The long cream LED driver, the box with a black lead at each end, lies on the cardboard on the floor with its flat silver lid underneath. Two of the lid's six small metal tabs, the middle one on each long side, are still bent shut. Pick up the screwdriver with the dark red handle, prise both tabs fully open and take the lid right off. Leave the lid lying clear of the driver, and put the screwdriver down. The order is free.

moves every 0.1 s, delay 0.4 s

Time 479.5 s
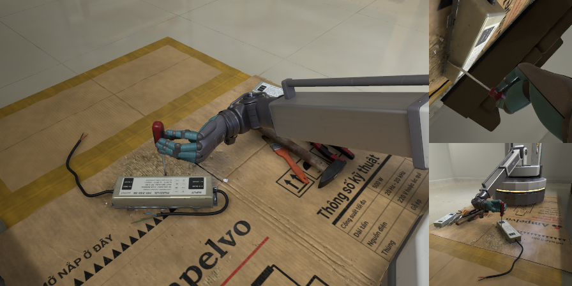C543 R469622386400495503497504400014t503532623i521559622m499563626r488563619l472552607e534608395

R500504500
R500504500
R500504500
R500504500
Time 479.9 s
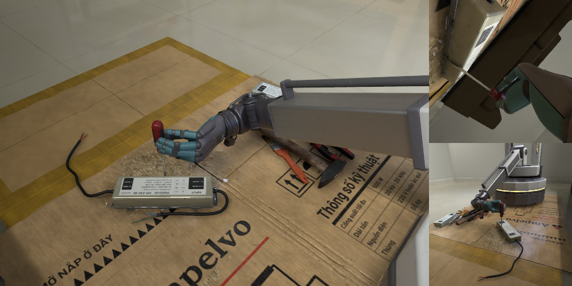C543 R469623387400496503497499400014t503532623i521559622m499563626r488563619l472552607e534609396

R500505500
R500506500
hold
R501506500
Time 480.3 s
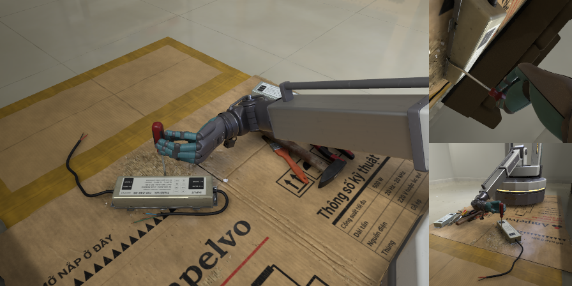C543 R469624387400496503497499400014t503532623i521559622m499563626r487563619l472552607e533610396

hold
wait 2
R500503500
R500501500
R500499500
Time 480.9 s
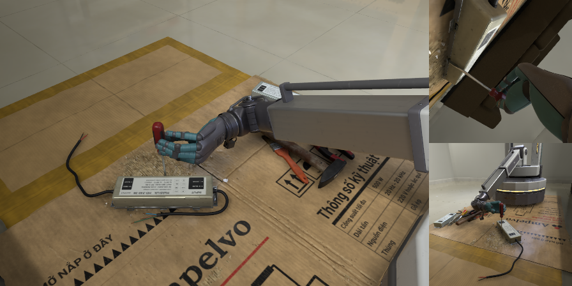C543 R469624387400496503497499400014t502532623i520559622m499563626r487563620l472552607e534611396

R499497500
R497497500
R495498500
R496500500
R498502500
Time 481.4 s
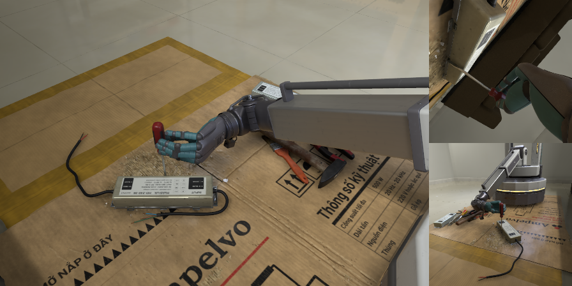C543 R469624387400496503497499400014t503532623i521559622m499563626r488563620l472552607e534610396

R499503500
R500504500
R500504500
R500505500
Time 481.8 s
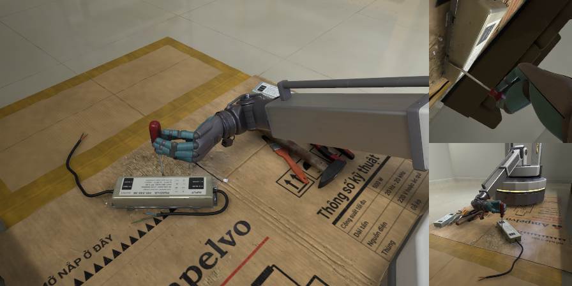C543 R467623387400496503497499400014t503532623i521559622m499563626r488563620l472552607e532610396

R500507500
R500508500
hold
Rt520551467
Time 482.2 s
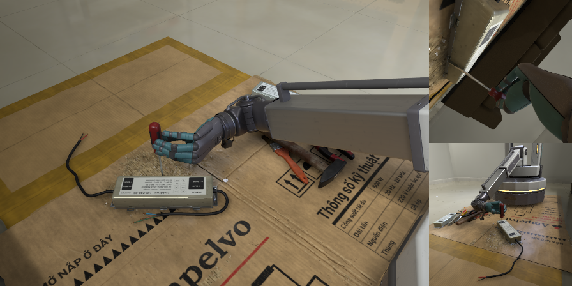C543 R467624387400496503497499400014t503532623i521559622m499563626r487563620l472552607e532611396

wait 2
R501508498501501499500
R501509497502501499500
R500509496502500499500
R500510496502500499500
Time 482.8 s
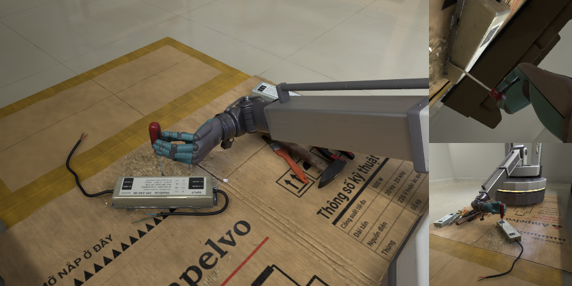C543 R467625387400496503497499400014t502532623i520559622m499563626r487563620l472552607e532611396

R500510496
hold
R500509498501499498500
hold
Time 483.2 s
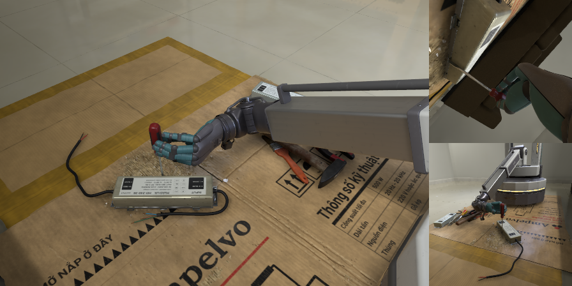C543 R467625386400495504496501400014t501532623i520558622m499563626r487563619l472552607e532611395

hold
R501509497
R501510496
R500510496502500499500
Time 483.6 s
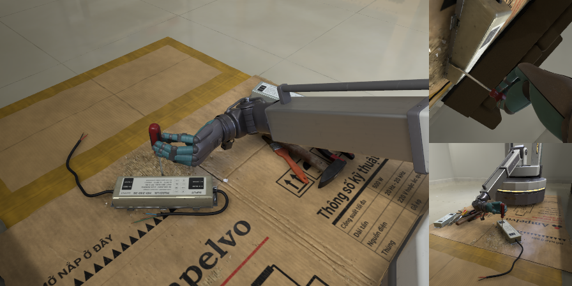C543 R467625386400495504496501400014t501531623i520558622m499562626r487563619l472552607e532611395

R500509497
hold
hold
hold
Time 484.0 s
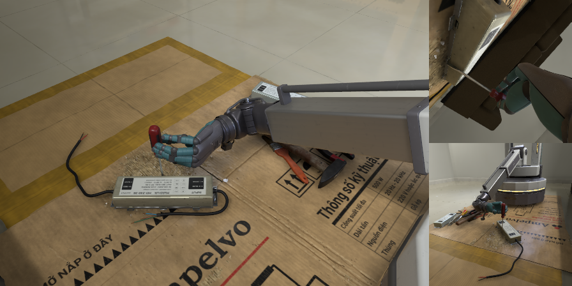C543 R467625385400495504496502400013t500532622i520557622m499563626r487563620l472552607e532611394

R500503501
R500496502
R501487503499501499500
R501478504497501499500
R501472503496502499500
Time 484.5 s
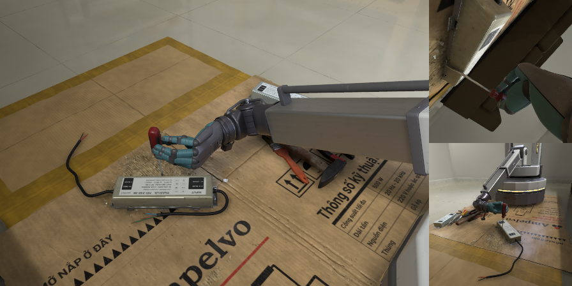C543 R467625384400496504496502400013t500532622i520557622m499563626r487564620l472552607e532611394

R502471500496503500500
R502479486498504500500
R501489472500505501500
R501497464502505501500
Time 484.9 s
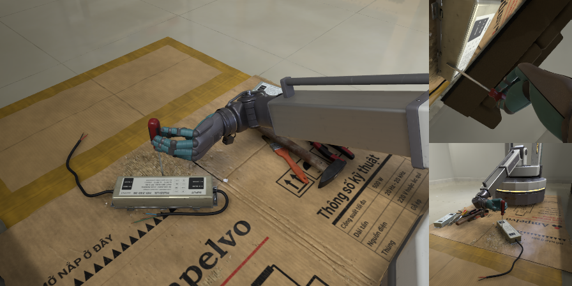C543 R467617386400497505495499400014t502532623i521557622m500563626r488563620l472552607e533603394

R501501463503505501500t519551468r500494498
R501504464503504500500
R501507469503504500500
R500511480
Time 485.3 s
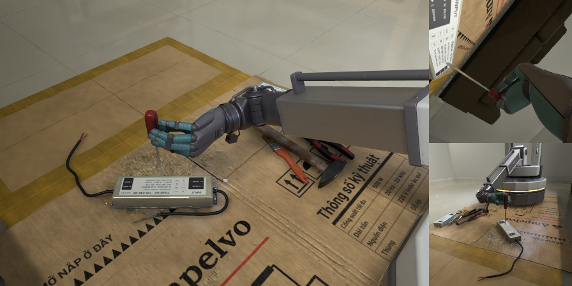C543 R468611377401497512488499401014t502532623i521557622m500563626r488563620l472552607e536598382

R500516491
R500517498
R500517500
R500516501
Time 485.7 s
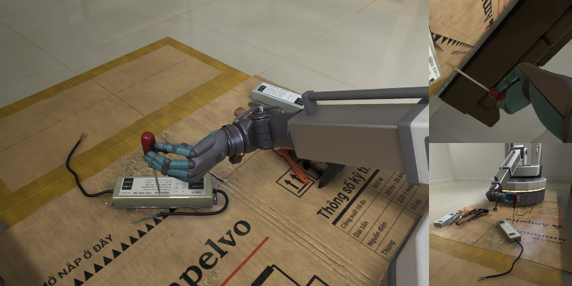C543 R468614364402496517482503402014t502532623i521557622m499563626r487563619l472552607e538599368

R500514501
R500509500t518551468r501494498
hold
hold
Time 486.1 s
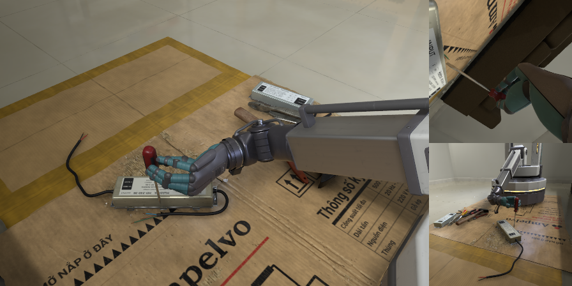C543 R468621364402496517483502402014t502532623i521557622m499563626r487563619l472552607e537605368

hold
hold
hold
hold
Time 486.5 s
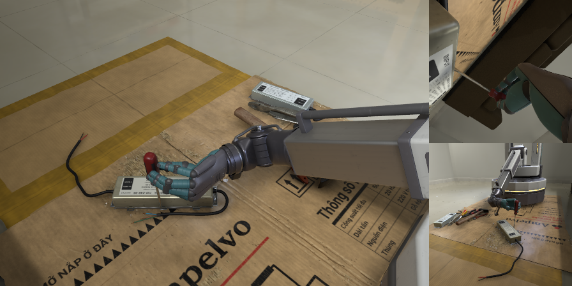C543 R468623364402496517483503402013t501532622i521557622m499563626r487564619l472552607e537607368

R501501498503499499500
R501501496506498498500
R501502496505498498500
R501502498504498499500
R500503499
R500504500
R500505501
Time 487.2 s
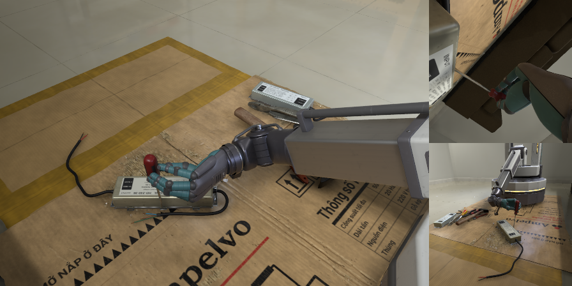C543 R468624363401497515485508402013t501532622i521557622m499563626r487564619l472552607e537606367

R500504501
R500503501t517551468
R500504501
hold
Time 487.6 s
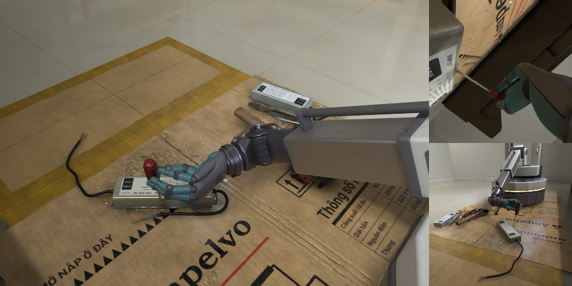C543 R469625362401497514486511402013t501532622i521557622m499563626r487564619l472552607e537607368

hold
hold
R500506498504500499500
R500508495507500499500
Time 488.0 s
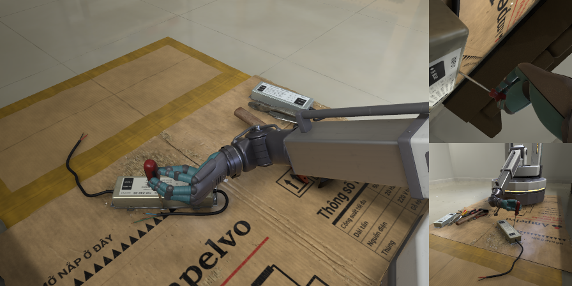C543 R468625362401497514486510401013t500532622i520557622m499563626r487564619l472552607e537607368

R501509493508501499500
R501510494508501499500
R501510495509500499500t523551468
R500510495509500499500
R500510495509501499500
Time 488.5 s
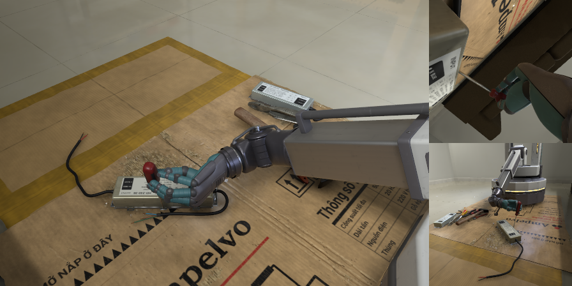C543 R468626361401496513486516402013t499532622i520557622m499563626r487564619l472552607e537606365

R500510495508501499500
R501509498
R501508501502500499500
hold
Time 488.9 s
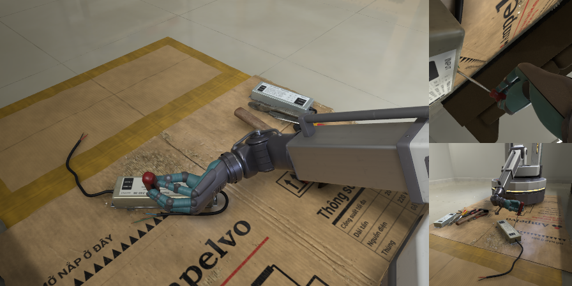C543 R468627357401495513486527405013t500532622i520557622m499563626r487564620l472552607e537605362

hold
R500509502503501499500
R500511500506501499500
R500512498508501499500
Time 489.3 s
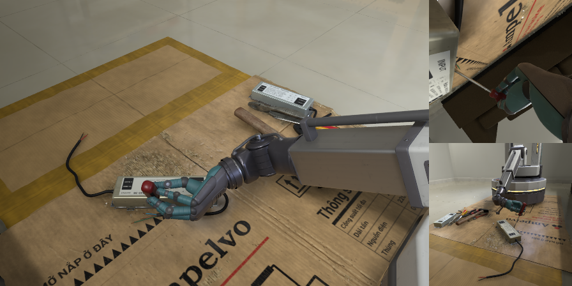C543 R468628356401494512486532406013t499532622i520557622m499563626r487564620l472552607e537605360

R501512499508501499500
R501511501
hold
hold
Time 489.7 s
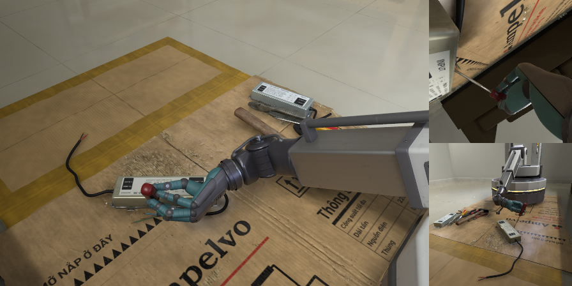C543 R468629354401493512486536408013t499533622i520557622m499563626r487565620l472552607e537605358

hold
R500508504503501498500
R500509502504501498500
R500509501505501499500
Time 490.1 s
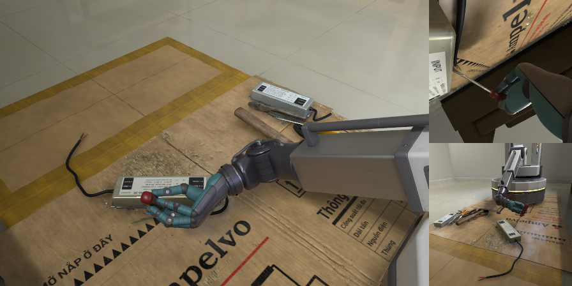C543 R468630353401492512486541410013t499533622i520557622m499564626r487565620l472552607e538605357

R501509502505501499500
hold
hold
hold
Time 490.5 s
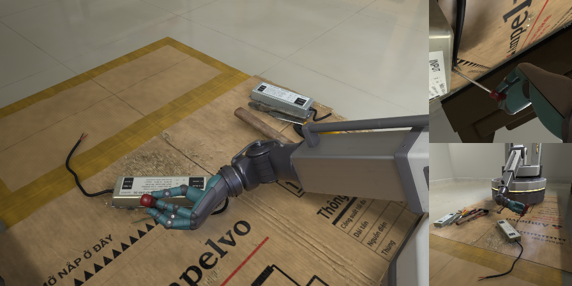C543 R468631352401492511486545412013t499533622i520557622m499564626r487565620l472552607e538605356

hold
R500499500
R500495499499500500500
R500493502495500500500
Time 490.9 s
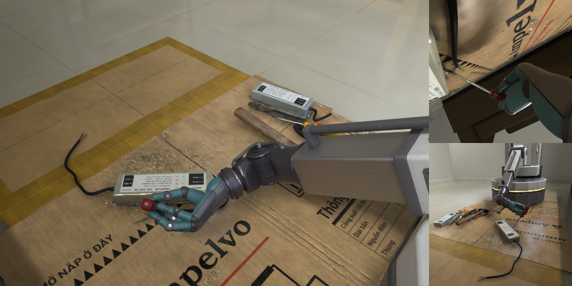C543 R469632352401492512486547413013t499533622i520556621m499563626r487565620l472552607e538605355

R500492507491500500500
R499491510489500500500
R499491511489500500500
R499493512489500500500
